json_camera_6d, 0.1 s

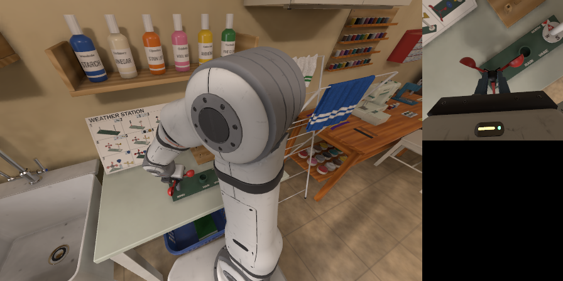R -154 156 660, 4 44 90, 99 7 -9, 20. Base. Camera 660, 0 -76 -65
{"arm": {"position": [-0.154, 0.156, 0.660], "rotation": [0.103, -0.896, 0.433, 0.994, 0.073, -0.085], "gripper": 0.020}, "base": [0.000, 0.000, 0.000]}

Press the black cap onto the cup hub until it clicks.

{"arm": {"position": [-0.155, 0.156, 0.661], "rotation": [0.102, -0.895, 0.433, 0.994, 0.072, -0.086], "gripper": 0.030}, "base": [0.000, 0.000, 0.000]}
